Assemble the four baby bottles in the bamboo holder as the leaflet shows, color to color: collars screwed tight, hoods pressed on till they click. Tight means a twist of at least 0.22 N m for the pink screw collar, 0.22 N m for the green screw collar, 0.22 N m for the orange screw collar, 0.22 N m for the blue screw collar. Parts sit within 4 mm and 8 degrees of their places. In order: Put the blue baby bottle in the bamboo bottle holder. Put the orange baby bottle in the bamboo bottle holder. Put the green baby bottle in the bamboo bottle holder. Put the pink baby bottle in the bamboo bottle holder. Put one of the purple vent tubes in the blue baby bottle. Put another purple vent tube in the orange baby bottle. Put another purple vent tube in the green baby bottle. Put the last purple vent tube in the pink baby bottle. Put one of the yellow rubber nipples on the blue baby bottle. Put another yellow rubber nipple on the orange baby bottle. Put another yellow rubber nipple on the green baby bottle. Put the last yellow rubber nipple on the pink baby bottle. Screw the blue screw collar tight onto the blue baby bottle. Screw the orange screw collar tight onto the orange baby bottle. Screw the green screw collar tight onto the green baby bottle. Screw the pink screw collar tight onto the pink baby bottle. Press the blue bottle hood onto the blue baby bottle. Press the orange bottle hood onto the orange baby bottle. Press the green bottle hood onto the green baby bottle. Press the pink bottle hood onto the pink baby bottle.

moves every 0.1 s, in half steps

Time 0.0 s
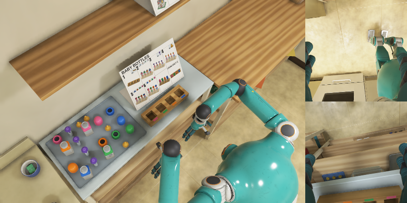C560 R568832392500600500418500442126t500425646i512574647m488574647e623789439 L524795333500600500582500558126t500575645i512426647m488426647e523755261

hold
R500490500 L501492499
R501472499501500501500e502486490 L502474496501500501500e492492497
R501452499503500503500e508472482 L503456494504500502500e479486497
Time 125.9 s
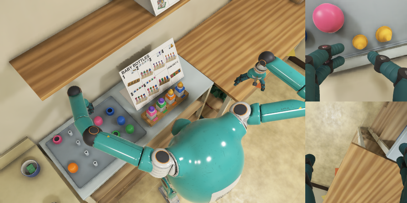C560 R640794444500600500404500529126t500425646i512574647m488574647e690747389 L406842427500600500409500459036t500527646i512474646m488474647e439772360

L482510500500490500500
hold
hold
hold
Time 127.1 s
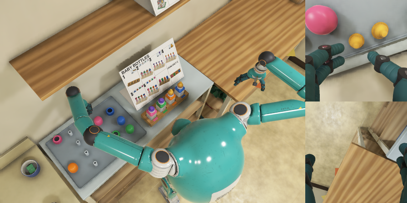C560 R640794444500600500404500529126t500425646i512574647m488574647e690747389 L404843427500600500405500470036t500527646i512474646m488474647e439773361

L500540500
L499552498
L499552498
L499542498
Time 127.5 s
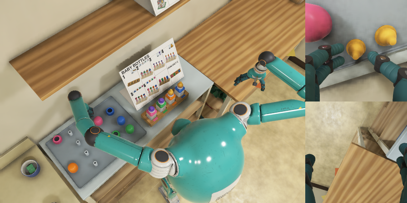C560 R640794444500600500404500529126t500425646i512574647m488574647e690747389 L404854426500600500404500470036t500527646i512474646m488474647e439778362

L500528500
L499514498
L499504498
hold
hold
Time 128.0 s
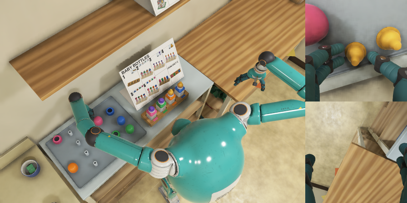C560 R640794444500600500404500529126t500425646i512574647m488574647e690747389 L404856426500600500404500470036t500527646i512474646m488474647e440781362

Lt500495500i500504500m500505500
Lt500494500i500505500
Lt500494500m500506500
Lt500494500i500505500m500506500
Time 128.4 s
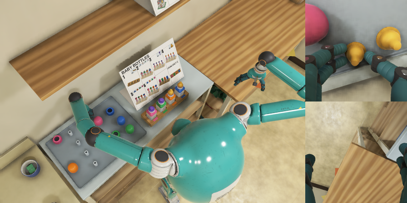C560 R640794444500600500404500529126t500425646i512574647m488574647e690747389 L404856426500600500404500470026t500521646i512478646m488479647e440781362

Lt500494500i500505500m500506500
Lt500497500m500506500
Lt500500499i500505500m500501499
Lt500495498i500501499m500504498
Lt500492497i500502499m500505498
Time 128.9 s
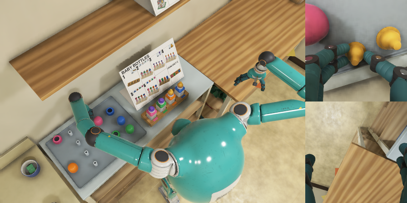C560 R640794444500600500404500529126t500425646i512574647m488574647e690747389 L404856426500600500404500470021t500520646i512482647m488481647e440780362

Lt500493498i500501499m500504499
Lt500495499
L501498502
L501484502
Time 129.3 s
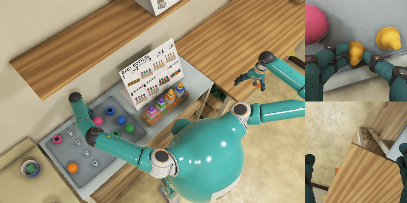C560 R640794444500600500404500529126t500425646i512574647m488574647e690747389 L404856426500600500404500470020t500518646i512481646m488481647e440780362

L503464501500502500500
L507440501500504500500i500503500m500504499e499458489
L520428503500506500500t500496499
L547434508500512500500i500503499
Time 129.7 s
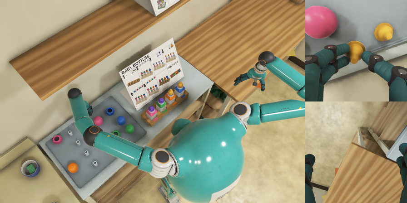C560 R640794444500600500404500529126t500425646i512574647m488574647e690747389 L406844427500600500404500473018t500517646i512482647m488482647e439773360

L576452513500522500500m500504499
L600462517500528500500
L615466518499532498500t500495498
L620468520499534498500m500504499
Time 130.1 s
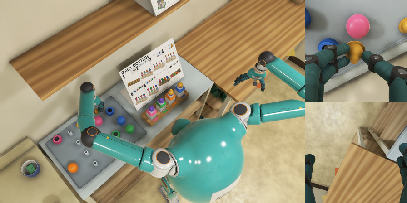C560 R640794444500600500404500529126t500425646i512574647m488574647e690747389 L427835429500600500400500492017t500517646i512482646m488482647e439765356

L620468520499534498500i500503499
L622470519499534498500m500505498
L622470519499534498500
L620470520502534499500e519476533
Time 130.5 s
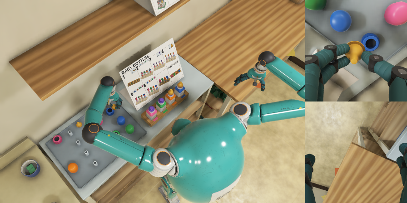C560 R640794444500600500404500529126t500425646i512574647m488574647e690747389 L454829433500600500402500518017t500517646i512482646m488483647e441760360

L620470520502534499500e524474539
L622468519499532498500
L622470519499532498500
L620472520499534498500
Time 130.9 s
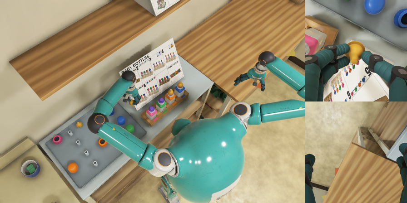C560 R640794444500600500404500529126t500425646i512574647m488574647e690747390 L481822436499600500409499542017t500517646i512482646m488483647e447755370

L619472518499534498500
L622478519501534497500
L622488519501534497500
L607498516500528500500
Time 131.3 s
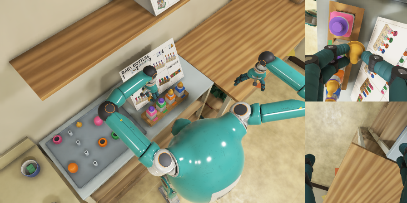C560 R640794444500600500404500529126t500425646i512574647m488574647e690747390 L507818440500600500424500565017t500517646i512482646m488483647e458753383

L587506512500522500500
L555518508501516497500
L527524504501508497500
L509518500
